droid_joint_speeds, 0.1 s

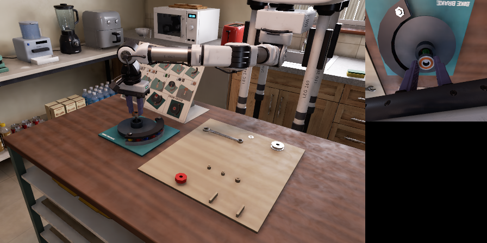R joints -4 99 95 62 74 92 108, 798 -303 100, -9 -2 -100, 25 -97 0, 30. Torso joints 661. Base. Camera 1441 361 536, -73 -51 -46, -58 81 2

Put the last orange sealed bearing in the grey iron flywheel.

[0.00, -0.03, 0.01, 0.01, 0.02, -0.03, 0.00, 1.00, 0.000, 0.000, 0.000, 0.00]
